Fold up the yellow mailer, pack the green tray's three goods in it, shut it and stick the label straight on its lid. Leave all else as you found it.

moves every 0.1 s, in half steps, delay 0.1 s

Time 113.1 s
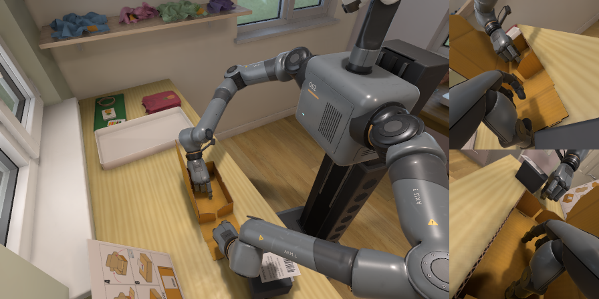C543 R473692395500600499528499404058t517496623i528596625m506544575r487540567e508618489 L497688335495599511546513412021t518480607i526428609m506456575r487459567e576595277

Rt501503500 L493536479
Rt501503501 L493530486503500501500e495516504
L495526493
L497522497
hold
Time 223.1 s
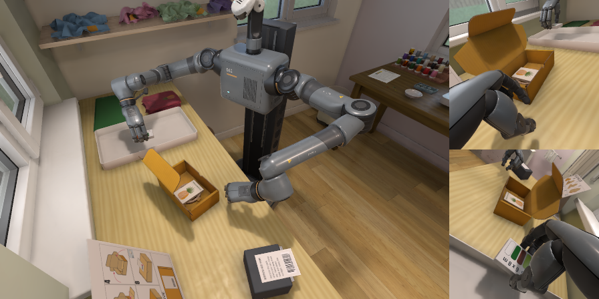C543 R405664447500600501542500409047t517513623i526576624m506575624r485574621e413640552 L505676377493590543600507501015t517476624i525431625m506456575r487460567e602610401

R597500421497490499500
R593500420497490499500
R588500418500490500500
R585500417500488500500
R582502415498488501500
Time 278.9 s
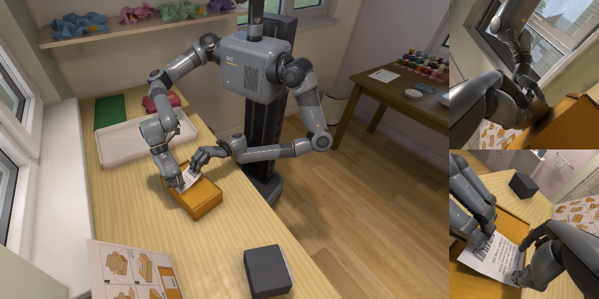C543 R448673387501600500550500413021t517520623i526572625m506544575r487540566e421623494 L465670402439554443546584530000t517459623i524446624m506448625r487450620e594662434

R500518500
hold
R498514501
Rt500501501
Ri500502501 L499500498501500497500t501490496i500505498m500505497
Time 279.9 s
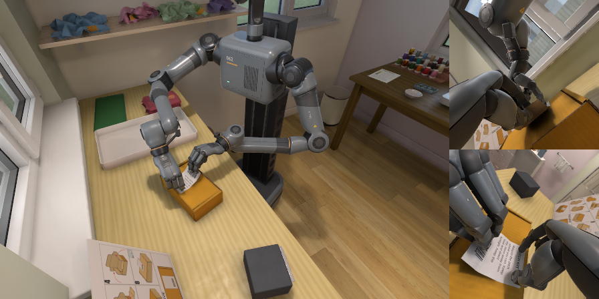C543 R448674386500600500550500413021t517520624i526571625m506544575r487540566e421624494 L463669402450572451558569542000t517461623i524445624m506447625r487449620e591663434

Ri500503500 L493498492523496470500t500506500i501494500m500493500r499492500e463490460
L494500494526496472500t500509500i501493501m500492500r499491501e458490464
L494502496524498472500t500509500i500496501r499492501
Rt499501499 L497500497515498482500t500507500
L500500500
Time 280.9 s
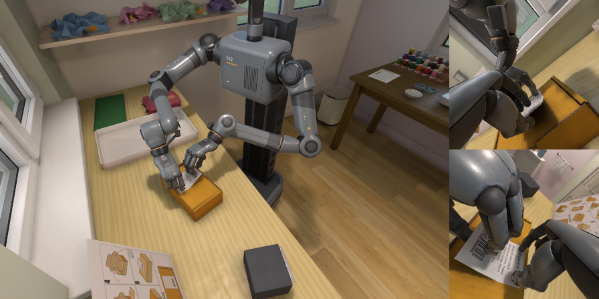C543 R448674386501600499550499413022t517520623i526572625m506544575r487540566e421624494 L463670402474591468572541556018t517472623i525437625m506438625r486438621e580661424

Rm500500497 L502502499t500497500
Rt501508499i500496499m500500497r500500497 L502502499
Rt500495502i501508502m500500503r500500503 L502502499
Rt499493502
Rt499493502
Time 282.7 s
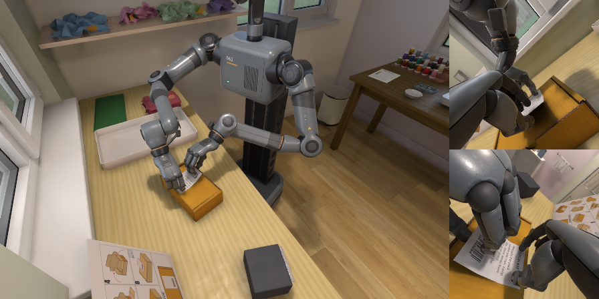C543 R448674386501600499550499414023t517519623i526574625m506544575r487540567e421624494 L464670403473591468572541556016t517470623i525437625m506437625r486437621e581661424

L519494512t500516500i502484500m500487500r499485500
R497512503i500500501 L531486516t500518500i502483500m500485500r499487501
R495498504 L544478493t500518500i502483500m500484500r499485501
R498484505t500496501i500499501e491486505 L552472462t500518500i502482500m500482500r498482500
R513478512t501502500 L556470442500502500500t500516499i501486500m500480499r498479499
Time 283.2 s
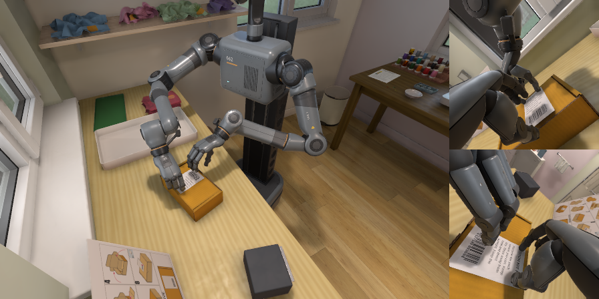C543 R448674386501600500550499413026t516517624i526574625m506544575r487540567e421624494 L469667405473591468572541556056t517490624i527416625m506419625r484419621e587660426

R528482524t501505500i500498499 L559470434500504500500t500514498i501489499m500483499r498482499e571450483
R526500525 L559474428501510502500t500509498i501494499e578438487
R518514515 L555478421502516506500i501495499e582428492
R508524506t500502500 L550482414501520508500e576418494
R503526501 L549484410501520508500
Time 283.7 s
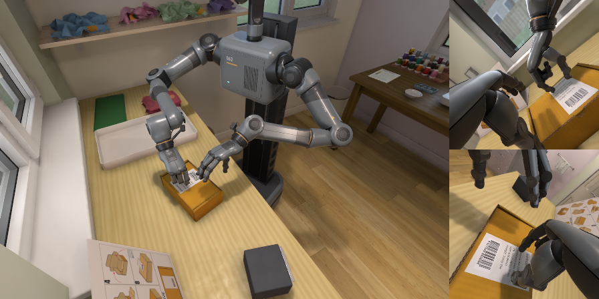C543 R452673391500600500550500413022t517519624i526572625m506544575r487540567e419624497 L486659386469591471575542551096t517512622i529395624m506394624r482394621e607645422

R500518500 L551486410501520508500
L549484412503520508500
R498498501 L549486410503520508500
R501482502 L544486414503520508500
R512474511 L530488442502512506500
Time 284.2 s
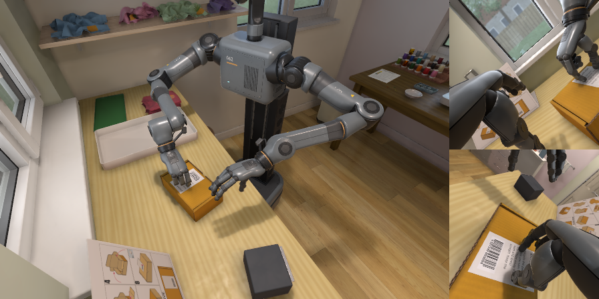C543 R453675391500600500550500413021t517520624i526572625m506544575r487540567e419625497 L499655363458588479580547537096t517512622i529396624m506393624r482393621e620616418

R526482525 L513490478
R526500527 L503498501
R519514519
R506524506
R503528501 L499502498
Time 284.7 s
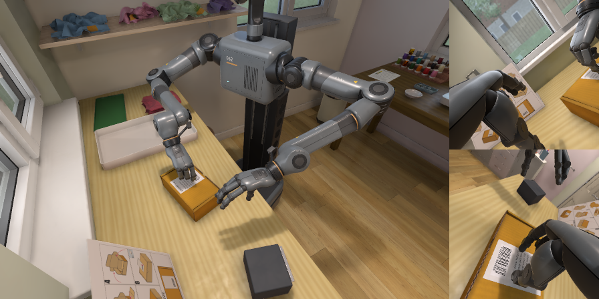C543 R458673396500600500550500413021t517521624i526572625m506544575r487540567e418625501 L503654356455587482581549533096t517513622i529396624m506393624r482393621e619602415

R500520500
R501510502
R500496500
R501480502
R512474511
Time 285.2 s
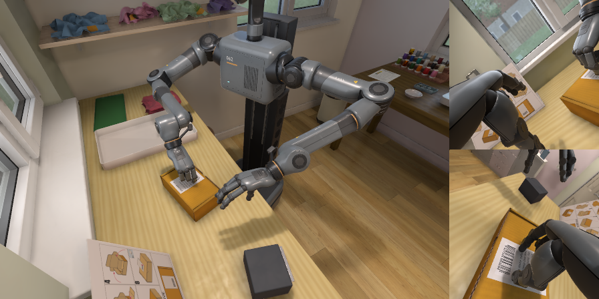C543 R458675396500600500550500414021t516521624i526572625m506544575r487540567e418626501 L503654356455587482581549533096t517513622i529396624m506393624r482393621e619602415

R526482525
R526500527
R519514517
R508524506
R503526501
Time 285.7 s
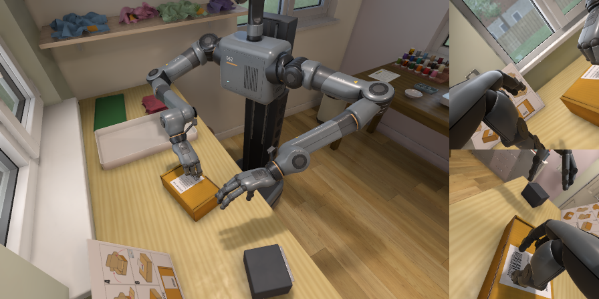C543 R463673401500600500550500413021t517521624i526572625m506544575r487540567e417627503 L503654356455587482581549533096t517513622i529396624m506393624r482393621e619602415

R501518502
R501510502
hold
hold
hold
hold
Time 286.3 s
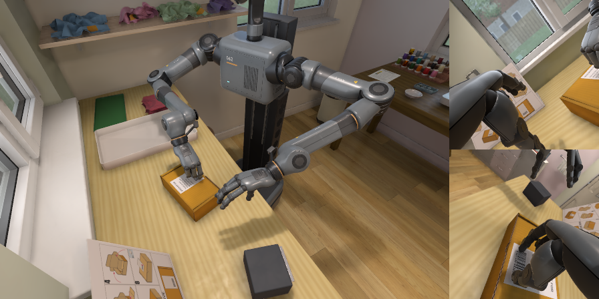C543 R463675401500600500550500414021t516520624i526572625m506544575r487540567e418628503 L503654356455587482581549533096t517513622i529396624m506393624r482393621e619602415

hold
Rt501500500
hold
hold
Ri500500501
hold
hold
Ri500501500
hold
Ri500502500
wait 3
Rt500501499
hold
hold
Ri500502500
Rt500499501
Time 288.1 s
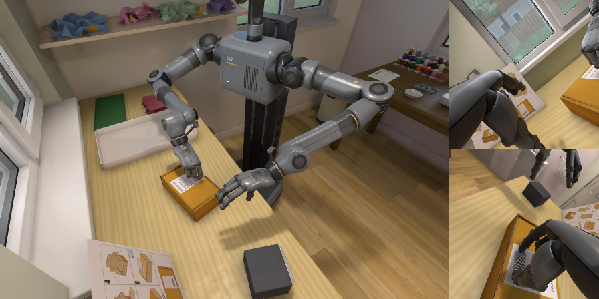C543 R463675401501600499550499414020t517521623i526571625m506544575r487540567e417628504 L503654356455587482581549533096t517513622i529396624m506393624r482393621e619602415

hold
Ri500502501
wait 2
Rt499498500
Ri500503500
Rt499497500
R498502501t500492500i501508500
R498488501t500484500i502515500e494488500
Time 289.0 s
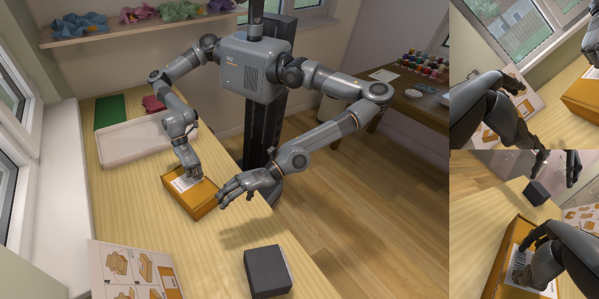C543 R463675401501600500550500413020t517521623i526572625m506544575r487540567e417628504 L503654356455587482581549533096t517513622i529396624m506393624r482393621e619602415

R500472500t500480500i502522499e493482498
R500464500t500483500i502517499e493480498
R492460503496504499500t500485500i501514500
R484456503488510496500t501487499i501509501
R476450504480514492500t500490498i500506500
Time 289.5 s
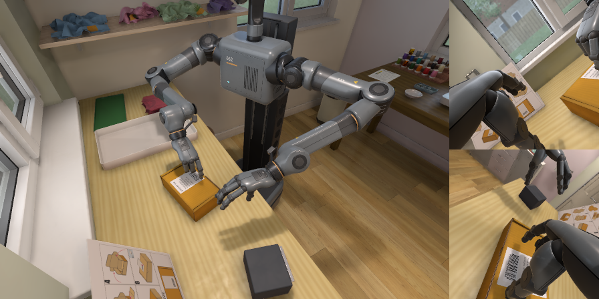C543 R462667401501600498548497413060t517495624i528599625m506544575r487540567e416624504 L503654356455587482581549533096t517513622i529396624m506393624r482393621e619602415

R467444508475518490500i500505499
R461442510472522487500t500497499
R460442508470524487500
R460442508469524490500
R462442507469522490500
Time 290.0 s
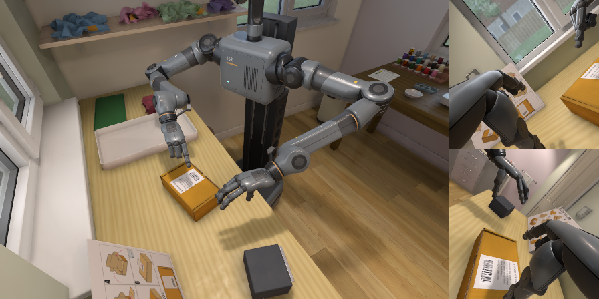C543 R453652402508596472530471409071t517487622i529606624m506544575r487540567e412626518 L503654356455587482581549533096t517513622i529396624m506393624r482393621e619602415

R470456506478516491500
R484478503490508495500
R496496499
hold
R501502497500500500500
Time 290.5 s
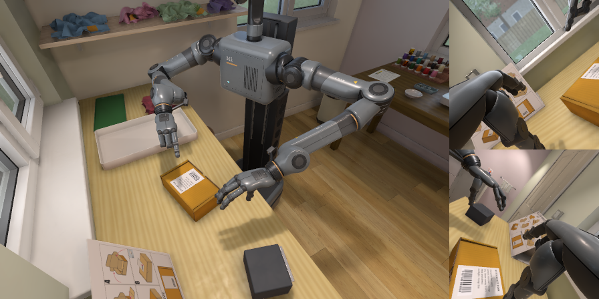C543 R449644402509591459519458411071t517487622i529606624m506544575r487540567e412630527 L503654356455587482581549533096t517513622i529396624m506393624r482393621e619602415

R500500500
hold
hold
hold
hold
hold
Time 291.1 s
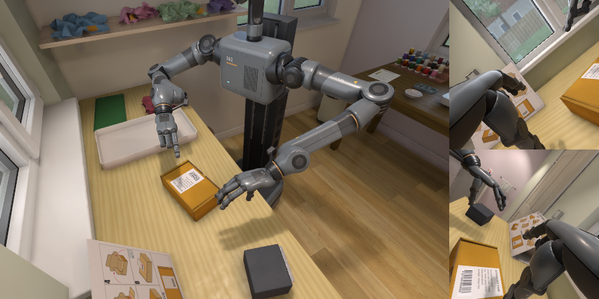C543 R449644402509591459519458411071t517487622i529606624m506544575r487540567e412630526 L503654356455587482581549533096t517513622i529396624m506393624r482393621e619602415

hold
hold
hold
hold
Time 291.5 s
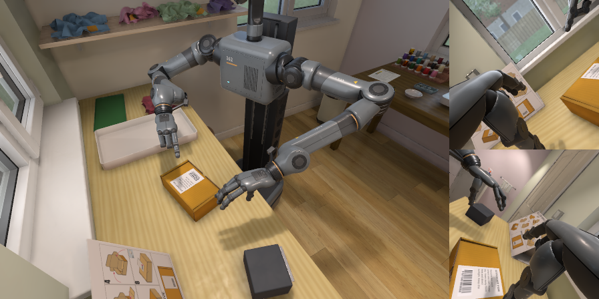C543 R449644402509591459519458411071t517487622i529606624m506544575r487540567e412630526 L503654356455587482581549533096t517513622i529396624m506393624r482393621e619602415

hold
hold
hold
hold
hold
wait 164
done
